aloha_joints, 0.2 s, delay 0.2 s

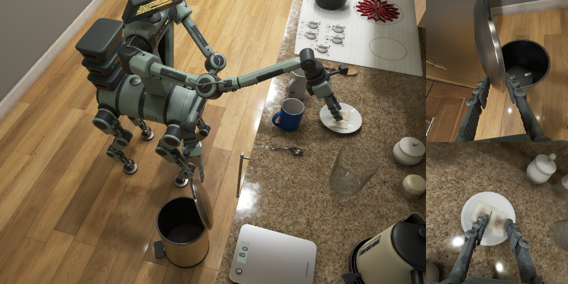R joints 91 16 -45 39 -135 81 3, 866 -237 973, 59 1 -80, 14 -99 9, 42. L joints 52 -19 -110 69 -159 45 49, 372 -376 509, 33 -58 -75, -92 -38 -11, 35. Torso joints 250. Camera 680 -1147 1881, -17 58 -80, 96 28 0
[0.901, -0.323, -1.926, 1.210, -2.780, 0.779, 0.858, 0.30, 1.583, 0.280, -0.790, 0.679, -2.360, 1.420, 0.050, 0.36, 0.250]

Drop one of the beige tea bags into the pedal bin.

[0.910, -0.319, -1.927, 1.207, -2.740, 0.744, 0.828, 0.18, 1.558, 0.260, -0.800, 0.593, -2.358, 1.325, 0.012, 0.36, 0.250]
